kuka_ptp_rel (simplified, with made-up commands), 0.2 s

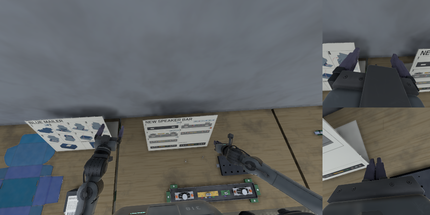R joints -36 65 -22 114 -6 -38 -102, 264 -395 99, 39 -5 -92, -14 -99 -1, 8. L joints -45 12 0 138 0 -30 0, 370 252 312, 89 -6 -46, -15 -98 -15, 94. Torso joints 636. Base. Head -4 68. Camera 217 -4 944, 37 -3 -93, -7 -100 0

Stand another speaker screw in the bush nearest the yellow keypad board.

R: PTP_REL {A1 -4.00, A2 -5.23, A3 -7.10, A4 0.18, A5 22.93, A6 7.78, A7 -21.19}
R: GRIP(0.0)
L: PTP_REL {A1 -0.07, A2 0.03, A3 0.05, A4 -0.17, A5 -0.02, A6 0.22, A7 0.03}
SET_torso({t1 1.3})
